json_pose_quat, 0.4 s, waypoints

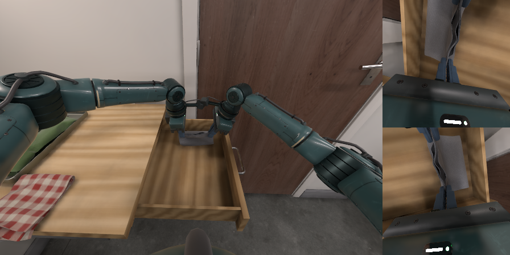R 584 -60 788, 20 32 -93, 98 0 21, 4. L 581 57 787, 20 -8 -98, -98 0 -20, 4. Base. Head 2 38. Camera 116 3 1182, 79 3 -61, 4 -100 0
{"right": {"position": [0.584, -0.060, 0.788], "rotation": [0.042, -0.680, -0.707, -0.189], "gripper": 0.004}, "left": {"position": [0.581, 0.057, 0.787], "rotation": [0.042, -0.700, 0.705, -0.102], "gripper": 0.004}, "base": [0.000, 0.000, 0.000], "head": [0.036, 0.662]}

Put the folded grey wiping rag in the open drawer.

{"right": {"position": [0.554, -0.061, 0.765], "rotation": [0.043, -0.680, -0.707, -0.187]}, "left": {"position": [0.552, 0.057, 0.765], "rotation": [0.041, -0.700, 0.705, -0.101]}, "head": [0.037, 0.662]}
